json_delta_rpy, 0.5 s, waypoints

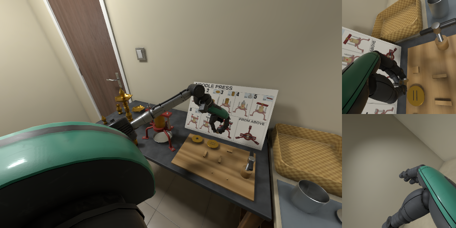R 385 -449 376, 71 70 11, 67 -71 21, 96, tips 15 -12 123, 21 106 124, 4 106 125, -13 107 122, -28 104 102. L 523 299 134, 0 -1 -100, -72 69 -1, 8, tips 15 -34 124, 23 -57 125, 5 -57 125, -10 -43 56, -22 -42 51. Base. Head 52 29. Camera 103 71 519, 49 69 -54, 78 -62 -8

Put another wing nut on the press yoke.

{"right": {"position": {"x": 0.0, "y": 0.1, "z": 0.0}}, "left": {"position": {"x": -60.6, "y": 95.6, "z": 56.2}, "rotation": {"roll": 0.1, "pitch": 0.4, "yaw": 35.2}, "grip": 0.00, "thumb": {"thumb_x": 1.2, "thumb_y": -13.1, "thumb_z": -4.6}, "index": {"index_x": -1.5, "index_y": 7.6, "index_z": -2.7}, "middle": {"middle_x": -0.1, "middle_y": 7.1, "middle_z": -3.1}, "ring": {"ring_x": -0.2, "ring_y": -0.3, "ring_z": -0.2}, "little": {"little_x": 0.6, "little_y": 0.5, "little_z": 0.9}}, "base": {"forward": 0.0, "left": -0.1, "turn_left": 0.0}}
